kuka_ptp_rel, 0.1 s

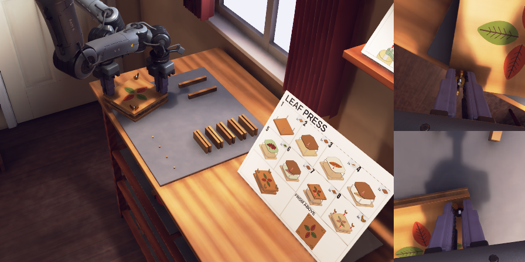R joints 1 -9 -33 77 41 -80 149, 378 -28 67, 1 0 -100, 41 -91 0, 13. L joints 16 21 -72 96 -69 -66 -17, 197 40 67, 0 0 -100, 40 -91 0, 14. Torso joints 765. Base. Camera -77 -1310 1024, 32 69 -65, 91 -42 1

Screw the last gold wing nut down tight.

R: PTP_REL {A1 0.15, A2 -0.36, A3 -0.34, A4 -0.41, A5 2.19, A6 0.48, A7 3.13}
R: GRIP(0.0)
L: PTP_REL {A1 1.21, A2 0.08, A3 -1.48, A4 0.06, A5 -0.05, A6 0.88, A7 -3.46}
L: GRIP(0.2)
